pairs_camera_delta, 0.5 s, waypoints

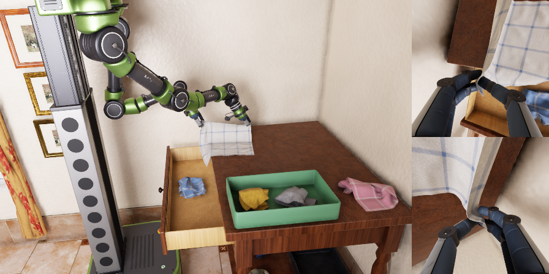R 225 -82 1682, 45 40 80, -32 -76 56, 0, tips 0 -3 145, 12 4 147, -12 1 146. L -21 -67 1683, 43 61 67, 18 67 -72, 0, tips 0 3 141, 12 -4 144, -12 -4 143. Base. Camera 1542, -5 -90 -43

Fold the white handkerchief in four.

R: position x=+1 y=+27 z=-48 rotation rx=+0.6 ry=+2.2 rz=+2.4 thumb thumb_x=+0 thumb_y=+31 thumb_z=-21 index index_x=+0 index_y=-26 index_z=-15 middle middle_x=+0 middle_y=-23 middle_z=-14 | L: position x=-4 y=+23 z=-37 rotation rx=+1.1 ry=+2.3 rz=+1.1 thumb thumb_x=+0 thumb_y=-20 thumb_z=-14 index index_x=+0 index_y=+17 index_z=-10 middle middle_x=+0 middle_y=+14 middle_z=-8 | base forward=+0 left=+0 turn_left=+0.0
